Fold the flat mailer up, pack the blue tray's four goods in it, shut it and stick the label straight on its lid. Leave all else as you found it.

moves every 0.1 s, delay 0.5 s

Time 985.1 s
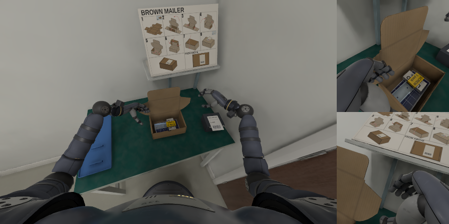C552 R550623368434568532470437572050t515514625i521579626m504579625r488580622l472582609e586625259 L465631344562576482477495403078t515500624i521407625m504407625r487406622l472405607e402618258 E500552

R494501515481503501500 L483495517500483504500
R493502514482504500500 L488496523504483503500
R491503514483505498500 L491498527509484503500
R492503510487505498500 L494499522509489502500
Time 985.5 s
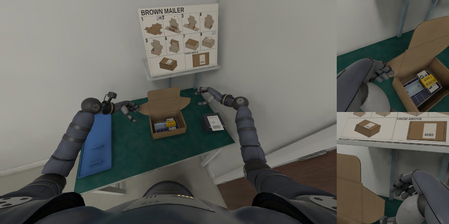C552 R547624374428568513475456587050t515514625i521579626m504579625r488580622l472582609e586621269 L454628345565575486502480402078t515500624i521407625m504407625r487406622l472405607e397616257 E500552

R496501504494503499500 L498500511505495501500
R499500500498501499500
hold
hold
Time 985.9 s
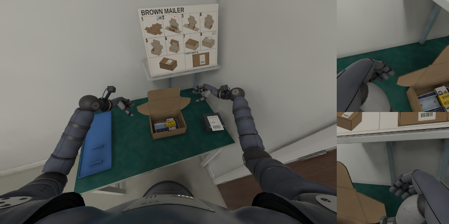C552 R544625380427569498480482596050t515514625i521579626m504579625r488580622l472582609e586615280 L447626354562578504528482406078t515500624i521407625m504407625r487406622l472405607e398615258 E500552

hold
R495506500499501499500t500504500i500496500m500496500r500496500l500496500 L504506501501500500500t500496500i500504500m500504500r500504500l500504501
R490511499497501499500t500512500i500488500m500488500r500488500l500488500 L509511503502499500500t500488500i500512500m500512500r500512500l500511502
R488513499496502498500i500488500l500488500 L511513504503499500500i500512500m500512500r500512500
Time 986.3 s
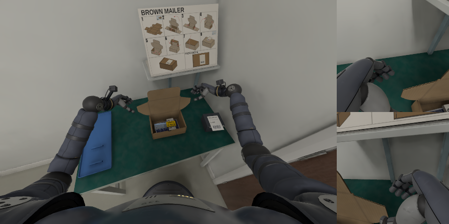C552 R542625382429570494484491598050t515514625i521579626m504579625r488580622l472582609e586612284 L446626359560579513535489407078t515500624i521407625m504407625r487406622l472405607e401617259 E500552

R489513500496502497500t500504500i500498500m500499500r500494500l500494500 L511513504503499500500t500489500i500512500m500512500r500512500l500514501
R488512499496503497500t500501500i500497500m500498500r500498500l500498500 L512513504t500490500i500512500m500512500r500512500l500513500
R488511499496504496500t500502499i500497499r500499500l500499500 L511512505500498500500t500490500i500512500m500512500r500512500l500512500
R488512499496505494500t500508498i500493499m500495499 L511512505498497502500t500490500i500511500m500507500r500511500l500504500
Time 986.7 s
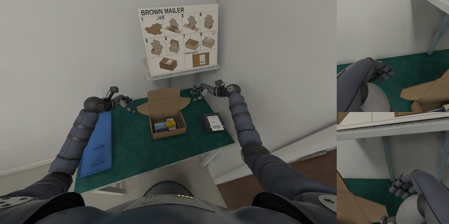C552 R541627382429570494484493598046t515516625i521577626m504577625r488578622l473580609e585612284 L447627359560578514535490407074t515498624i521409625m504409625r487408622l473408608e401617258 E500552

R489511499496506494500t500502500i500499500m500499500 L511511504497497505500t500491500i500505500m500506500r500505500l500504500
R493507499498504496500t500505499i500498500m500499500 L507507502497498504500t501499500m500502500r500503500
Rt499498501i500502501 Lt501494499i500505499m500505499
Ri500501500 Lt500499500i500501500m500501500
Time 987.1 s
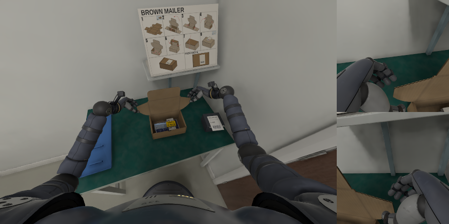C552 R536633381432573492488500599031t515524625i521569626m504570625r488569622l473571609e583613284 L452633361560578517536493407044t515484624i521425626m504425626r487424622l473425609e406621257 E500552

L500499500t500494499i500503499m500502499
Rt500499500 Lt500499500i500498500m500499500
hold
hold
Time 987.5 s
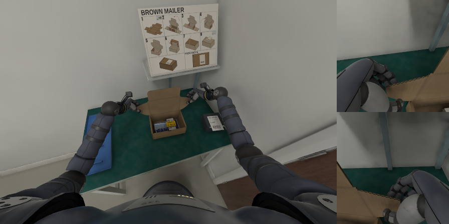C552 R532637381437577493495504600022t515529624i521565625m504567625r488568622l473570609e580615283 L455637363556581516540491409029t515476625i521432625m504432626r487432622l473430609e410622260 E500552

hold
hold
Rt500504500i500496500m500495500r500495500l500495500 Lt500496500i500503500m500504500r500505500l500505500
hold
